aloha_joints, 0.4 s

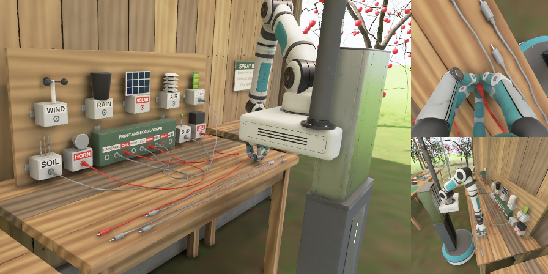R joints 39 45 124 86 -13 141, 372 -325 25, 2 -30 -95, -5 95 -31, 8, tips 0 -13 142, 9 -3 146, 6 9 143, -8 10 143, -12 -3 146. Torso joints 766. Base. Camera -370 1099 514, 58 -78 -25, -79 -60 6
[0.681, 0.787, 2.158, 1.505, -0.229, 2.452, 0.05, 0.000, -0.013, 0.142, 0.009, -0.003, 0.146, 0.006, 0.009, 0.143, -0.008, 0.010, 0.143, -0.012, -0.003, 0.146, 0.766, 0.000, 0.000, 0.000]

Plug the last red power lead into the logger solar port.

[0.678, 0.726, 2.185, 1.652, -0.230, 2.304, 0.10, 0.000, 0.006, 0.129, -0.027, 0.008, 0.109, -0.013, -0.017, 0.115, 0.012, -0.016, 0.116, 0.024, 0.008, 0.111, 0.766, 0.000, 0.000, 0.000]
